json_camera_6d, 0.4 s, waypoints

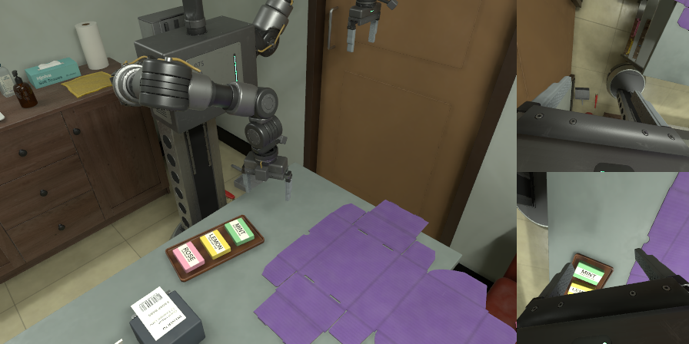R 27 57 1091, 7 78 63, 94 17 -31, 110. L 346 -433 1271, 5 79 61, -73 44 -52, 110. Base. Camera 1609, -5 -79 -61
{"right": {"position": [0.027, 0.057, 1.091], "rotation": [0.345, -0.608, 0.715, 0.936, 0.168, -0.308], "gripper": 0.110}, "left": {"position": [0.346, -0.433, 1.271], "rotation": [0.679, 0.421, -0.602, -0.733, 0.443, -0.517], "gripper": 0.110}, "base": [0.000, 0.000, 0.000]}

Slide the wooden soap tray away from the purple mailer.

{"right": {"position": [0.009, 0.083, 1.098], "rotation": [0.728, -0.455, 0.513, 0.684, 0.422, -0.595], "gripper": 0.110}, "left": {"position": [0.346, -0.433, 1.271], "rotation": [0.679, 0.421, -0.602, -0.733, 0.443, -0.516], "gripper": 0.110}, "base": [0.000, 0.000, 0.000]}
